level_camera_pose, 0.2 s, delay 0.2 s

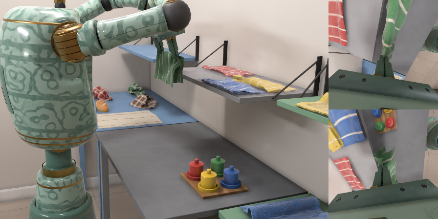R 43 174 1449, 28 95 11, -90 30 -32, 2. L -13 174 1607, 29 95 10, -89 31 -33, 2. Base. Camera 1408, 0 26 97, 100 -1 0
R511544612528595511410530468002 L497544652529595510411531467002 B500500500

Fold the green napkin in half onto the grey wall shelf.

R511543613528595511410530468000 L496544652529595510411531467000 B500499500
